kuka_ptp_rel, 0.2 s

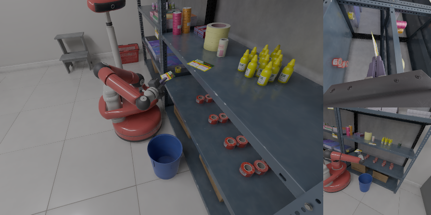R joints 141 51 77 101 42 95 -34, 204 -344 684, 73 68 9, -28 17 94, 0. Torso joints 69. Camera -3 -1126 1172, 17 73 -66, 97 -26 -4

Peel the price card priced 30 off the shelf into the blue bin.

PTP_REL {A1 -0.31, A2 -1.02, A3 -3.26, A4 -1.46, A5 -6.17, A6 -1.14, A7 -1.45}
GRIP(0.4)
